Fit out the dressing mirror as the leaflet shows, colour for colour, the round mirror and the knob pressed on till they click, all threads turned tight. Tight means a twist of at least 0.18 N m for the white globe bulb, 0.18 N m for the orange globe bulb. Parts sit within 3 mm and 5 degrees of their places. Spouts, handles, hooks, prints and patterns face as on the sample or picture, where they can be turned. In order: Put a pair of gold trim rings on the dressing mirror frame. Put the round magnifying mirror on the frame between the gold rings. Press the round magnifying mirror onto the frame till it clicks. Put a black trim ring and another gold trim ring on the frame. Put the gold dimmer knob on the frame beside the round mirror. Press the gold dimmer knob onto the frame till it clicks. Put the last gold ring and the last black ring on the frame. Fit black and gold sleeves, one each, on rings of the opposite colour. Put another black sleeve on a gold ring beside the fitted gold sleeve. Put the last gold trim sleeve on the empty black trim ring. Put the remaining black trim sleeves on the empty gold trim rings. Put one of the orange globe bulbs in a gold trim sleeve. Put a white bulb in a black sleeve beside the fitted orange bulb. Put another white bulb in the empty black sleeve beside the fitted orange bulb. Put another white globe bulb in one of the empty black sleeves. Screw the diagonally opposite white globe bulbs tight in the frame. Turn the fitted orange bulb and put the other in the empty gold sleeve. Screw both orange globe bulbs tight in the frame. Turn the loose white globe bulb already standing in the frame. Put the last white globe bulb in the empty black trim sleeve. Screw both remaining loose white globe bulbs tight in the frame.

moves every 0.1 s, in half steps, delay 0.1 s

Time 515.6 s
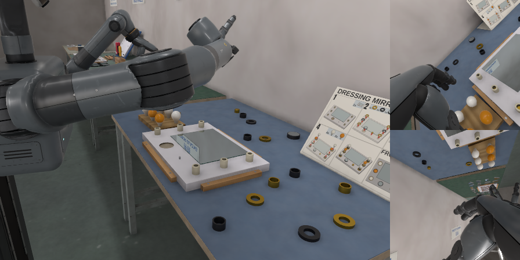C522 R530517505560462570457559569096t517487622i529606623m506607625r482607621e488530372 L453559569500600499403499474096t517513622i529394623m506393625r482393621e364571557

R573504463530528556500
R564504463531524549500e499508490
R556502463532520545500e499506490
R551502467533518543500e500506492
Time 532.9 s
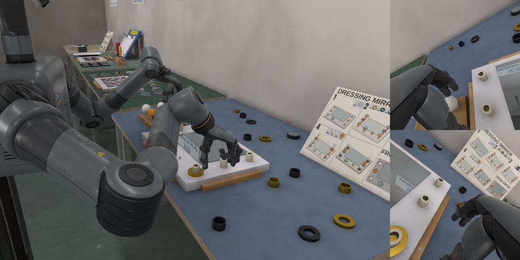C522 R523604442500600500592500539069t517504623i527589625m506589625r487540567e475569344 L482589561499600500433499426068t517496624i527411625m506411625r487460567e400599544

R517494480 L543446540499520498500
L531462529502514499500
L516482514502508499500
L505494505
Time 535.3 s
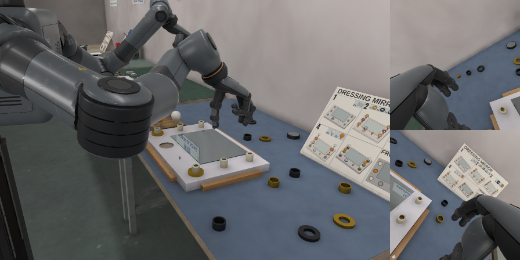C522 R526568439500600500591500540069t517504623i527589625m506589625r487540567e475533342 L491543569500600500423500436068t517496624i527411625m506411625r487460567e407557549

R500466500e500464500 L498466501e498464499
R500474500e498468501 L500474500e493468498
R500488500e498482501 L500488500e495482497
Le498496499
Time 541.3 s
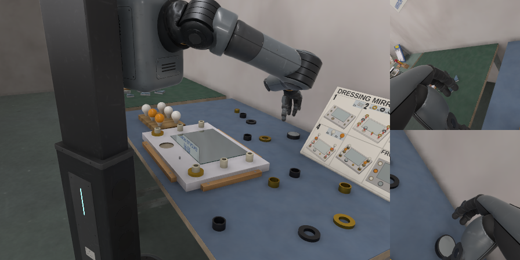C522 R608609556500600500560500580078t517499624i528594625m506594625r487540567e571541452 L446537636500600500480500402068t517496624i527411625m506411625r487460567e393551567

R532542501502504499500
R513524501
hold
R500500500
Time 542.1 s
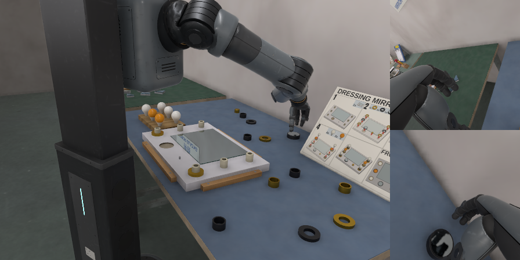C522 R614618556500600501562499579073t517502624i528591625m506591625r487540567e569544455 L446537636500600500480500402068t517496624i527411625m506411625r487460567e393551567

R498534499t500505500i500495500m500495500
R498534501t500505500i500495500m500495500
R500528500t500505500i500495500m500495500
R500518500t500505500i500495500m500495500
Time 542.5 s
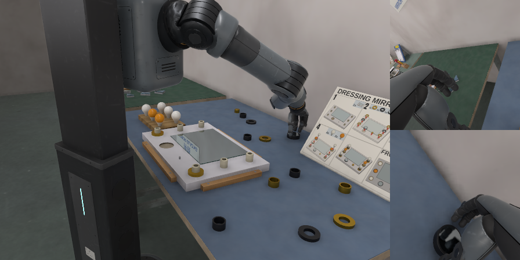C522 R614625556500600500562500579061t517508624i527585625m506585625r487540567e567547458 L446537636500600500480500402068t517496624i527411625m506411625r487460567e393551567

Rt500505500i500495500m500495500
Rt500504500i500495500m500495500
Rt500504500i500495500m500495500
Rt500499500i500499500m500494500
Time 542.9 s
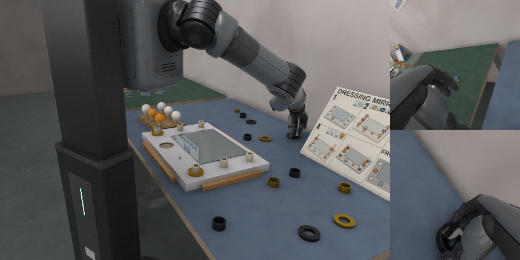C522 R614626556500600501562500579052t517511624i527579625m506579625r487540567e566548458 L446537636500600500480500402068t517496624i527411625m506411625r487460567e393551567

R500500500t500503500i500499500m500499499
Rt500509500i500497500m500498499r500500498
Rt501515499i500494500m500496499r500500497
Ri500494499m500494499r500500497
Rt501514499i499492499m500492499r500500497
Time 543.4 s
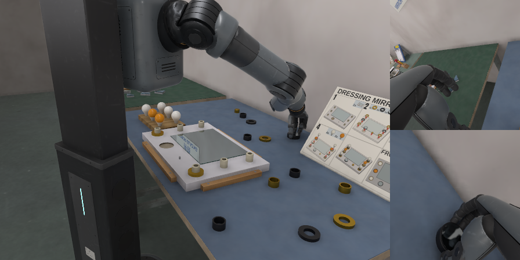C522 R614626556500600501562500579050t517513624i526579625m506579625r487540564e566548458 L446537636500600500480500402068t517496624i527411625m506411625r487460567e393551567

Rt501514498m500492498r500500497
Rr500500497
R500496500r500500497
R500482500
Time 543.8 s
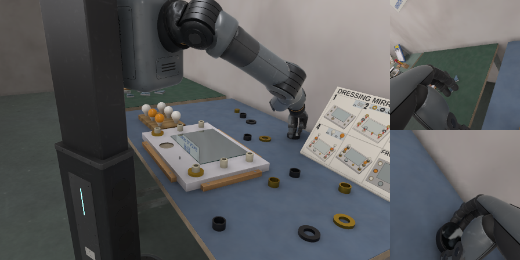C522 R614626556500600500562500579049t517513624i526579625m506578625r487540561e566548458 L446537636500600500480500402068t517496624i527411625m506411625r487460567e393551567

R495468497502498499500r500501497
R473462491502486499500
R441464484500472500500
R417472478498460501500r500501499e522466446
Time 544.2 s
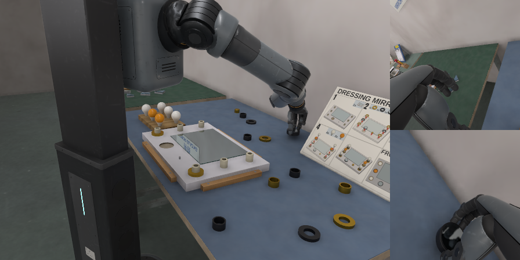C522 R609619555500600501556499583049t517513624i526578625m506578625r487541557e569544450 L446537636500600500480500402068t517496624i527411625m506411625r487460567e393551567

R402482476498454501500
R395490474501452502500
R390492473501452502500
R393492474499452502500
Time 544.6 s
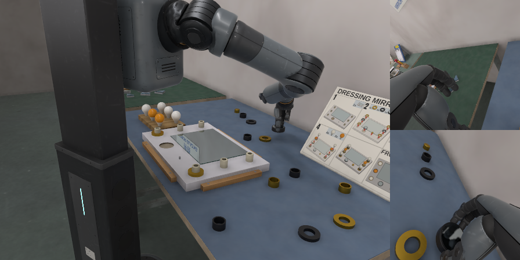C522 R588615550501600501525499597049t517513624i526578625m506578625r487542557e572538440 L446537636500600500480500402068t517496624i527411625m506411625r487460567e393551567

R393494474499452502500
R395492474501452502500
R395492474499452502500
R395492474498452501500
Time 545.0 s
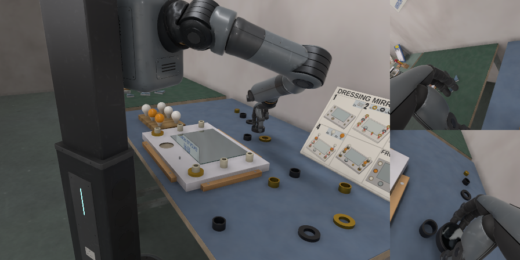C522 R565614544500600501490499599049t517513624i526578625m506578625r487542557e574533436 L446537636500600500480500402068t517496624i527411625m506411625r487460567e393551567

R393492474500452500500e509476508
R395492474501452502500
R393490476499452502500
R395492476498454501500
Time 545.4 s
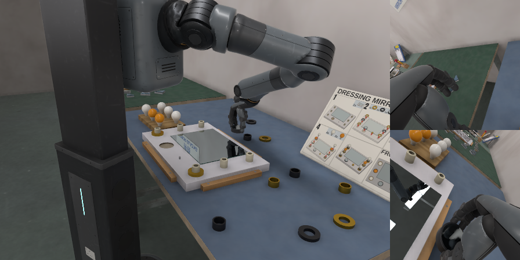C522 R542612539500600501455499589049t517513624i526578625m506578625r487542557e575529439 L446537636500600500480500402068t517496624i527411625m506411625r487460567e393551567

R393492474500452500500
R395492474500452500500
R395490476499452502500
R393492474499452502500
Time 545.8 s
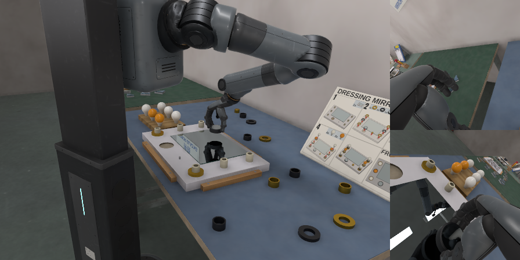C522 R519610533500600501426500568049t517513624i526578625m506578625r487542557e575530446 L446537636500600500480500402068t517496624i527411625m506411625r487460567e393551567

R395492474500454500500
R395490476500454500500
R397490475498454501500
R399494475498454501500
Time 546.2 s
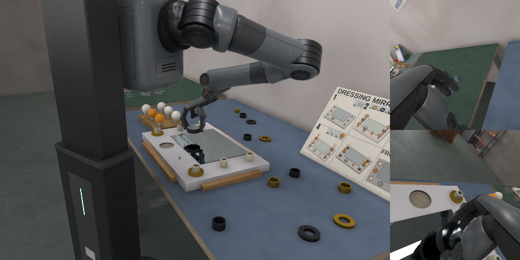C522 R495608528500600501407500537049t517513624i526578625m506578625r487542557e573534458 L446537636500600500480500402068t517496624i527411625m506411625r487460567e393551567

R407498479500458500500
R427504484501468502500
R449508488501476502500
R475506493500486500500
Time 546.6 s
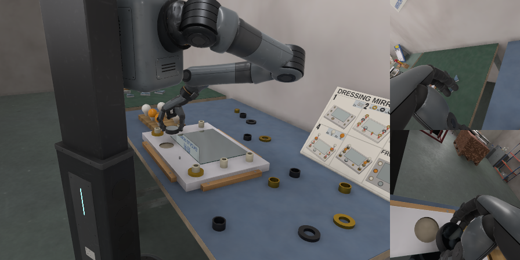C522 R477609524500600500400500509049t517513624i526578625m506578625r487542557e568539470 L446537636500600500480500402068t517496624i527411625m506411625r487460567e393551567

hold
hold
hold
R498514480
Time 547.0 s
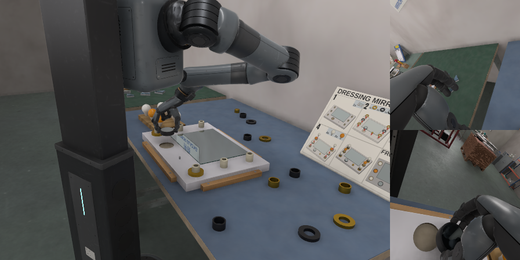C522 R475609523500600500400500505049t517513624i526578625m506578625r487542557e567539471 L446537636500600500480500402068t517496624i527411625m506411625r487460567e393551567

R497526461e505508476
R499532459
R501530466
R501524481
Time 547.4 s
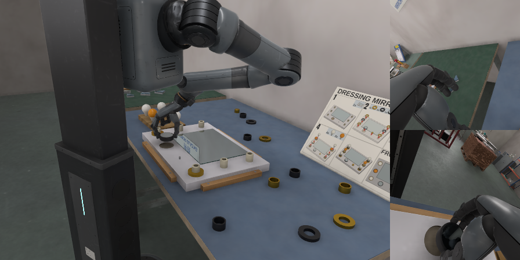C522 R475615516500600500400500506049t517513624i526578625m506578625r487542557e568541466 L446537636500600500480500402068t517496624i527411625m506411625r487460567e393551567

R500516494
R498512501
R499510502
R500508500
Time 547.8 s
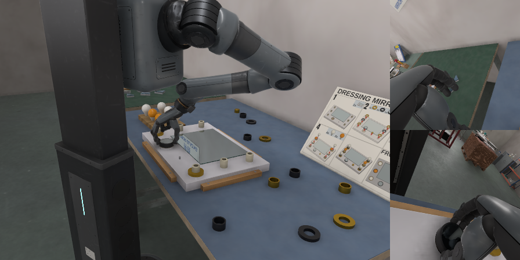C522 R475619515500600500400500506049t517513624i526578625m506578625r487542557e567543466 L446537636500600500480500402068t517496624i527411625m506411625r487460567e393551567

R502506499
hold
hold
R500502500
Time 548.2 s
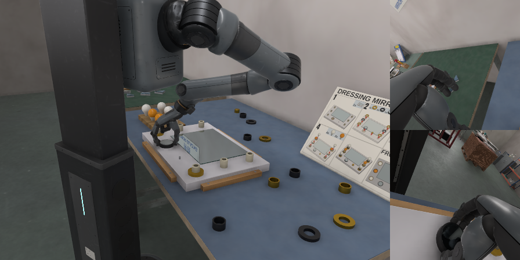C522 R475619515500600500400500506049t517513624i526578625m506578624r487542557e567543466 L446537636500600500480500402068t517496624i527411625m506411625r487460567e393551567

hold
Rt502511499i500494499m500495499r500501500
Rt501504500i500498500m500498500r500501500
R502500499t500499500i500501500m500501500r500499500
Ri500502500m500502500r500499500
R500500500t500499500i500502500m500502500
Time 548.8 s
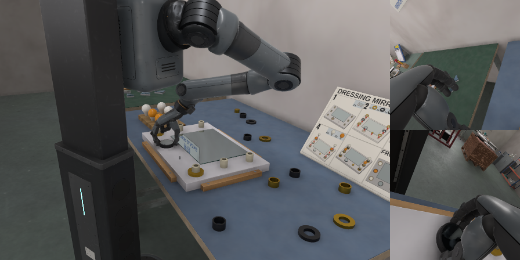C522 R475619515500600500400500506052t517511624i527580625m506579624r487542557e567543466 L446537636500600500480500402068t517496624i527411625m506411625r487460567e393551567

Rt500498500i500502500m500502500
R500498500t500495500i501506500m500507500r500500502
R500496500t500494500i501507500m500510500r500499505
R500494500t500496500m500507500r500498506
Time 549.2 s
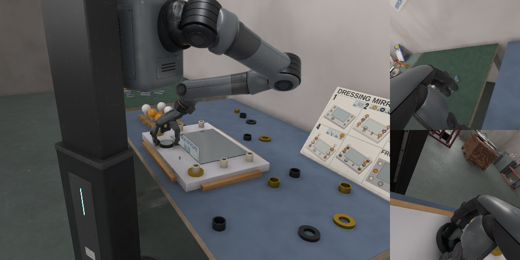C522 R475619515500600500400500506063t517507624i527586625m506586625r487541559e567543466 L446537636500600500480500402068t517496624i527411625m506411625r487460567e393551567

R500488500m500502500r500499506
R504480499r500500505
R518476499499500498500r500500503
R535478498499500496500r500500502
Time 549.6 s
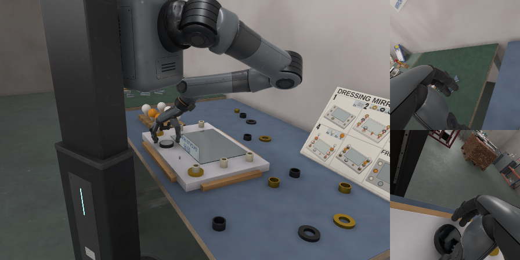C522 R477615515500600500400500506067t517505624i527588625m506588625r487540566e569540465 L446537636500600500480500402068t517496624i527411625m506411625r487460567e393551567

R545488498499500496500
R543498498499500496500t500501500
R527508501
R508514500
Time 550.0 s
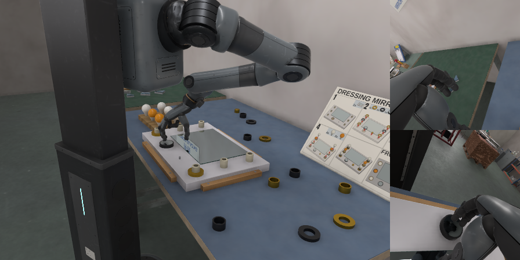C522 R485614514503600500400503506066t517505624i527588625m506588625r487540567e572536462 L446537636500600500480500402068t517496624i527411625m506411625r487460567e393551567

R500520500499500498500
R498522501
R502524499
R504532499
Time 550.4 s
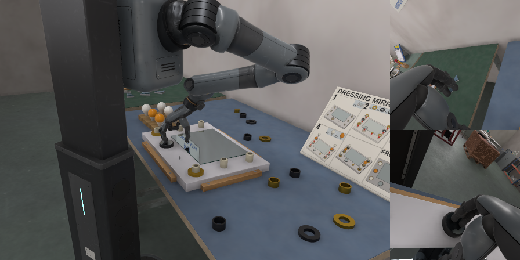C522 R484617514502600500400502505064t517505624i527586624m506586624r487540567e571537462 L446537636500600500480500402068t517496624i527411625m506411625r487460567e393550567

R504536499i500503500m500503501
R506542498
Ri500505501m500505502
R499500504500500500500t500502500i500504502m500504503
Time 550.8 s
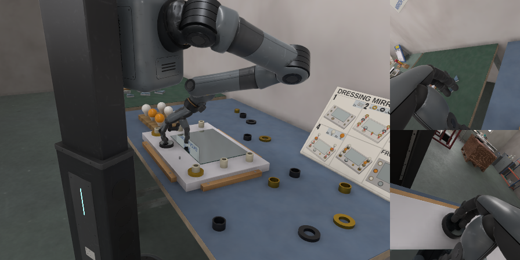C522 R484617514498600500400498505062t517506624i527584623m506584623r487540567e571537462 L446537635500600500480500402068t517496624i527411625m506411625r487460567e393551566

Rm500505503
R497504503m500502501
Ri500498500m500499500
hold
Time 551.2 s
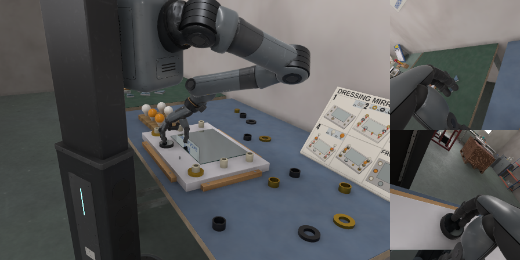C522 R484617515497600501400497505064t517507624i527588625m506587625r487540567e571537461 L446537636500600500480500402068t517496624i527411625m506411625r487460567e393551567

Rm500499500
R500500500 L501502502
R501494502m500499500
R500480506
